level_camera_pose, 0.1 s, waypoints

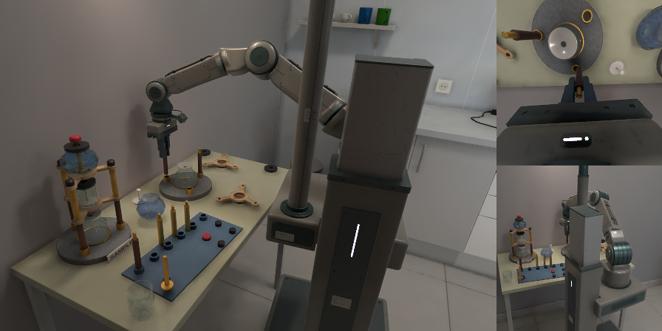R -276 485 1076, 1 100 -1, -38 -1 -93, 14. Base. Camera 622, 2 44 90, 100 -4 0
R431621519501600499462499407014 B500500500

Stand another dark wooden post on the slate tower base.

R431623521500600499462500407000
